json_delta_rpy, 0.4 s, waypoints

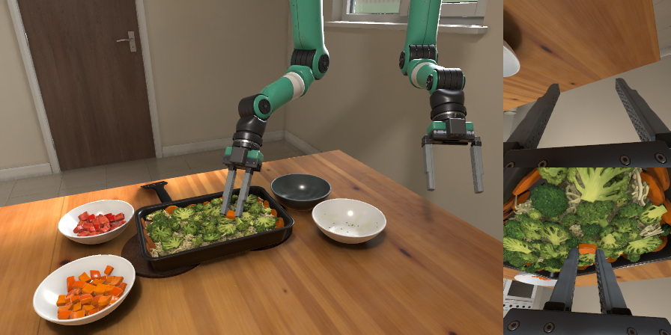R 178 -435 69, 46 -42 -79, 68 73 0, 23. L 366 -11 132, 58 -33 -74, 50 87 0, 80. Base. Camera 824 -635 468, -85 33 -40, 37 93 -2

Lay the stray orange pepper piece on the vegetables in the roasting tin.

{"right": {"position": {"x": -0.1, "y": 0.1, "z": -1.2}, "rotation": {"roll": 0.1, "pitch": 0.4, "yaw": 0.0}, "grip": 0.62}, "left": {"position": {"x": -0.2, "y": -0.1, "z": -0.1}}, "base": {"forward": -0.1, "left": 0.0, "turn_left": 0.0}}
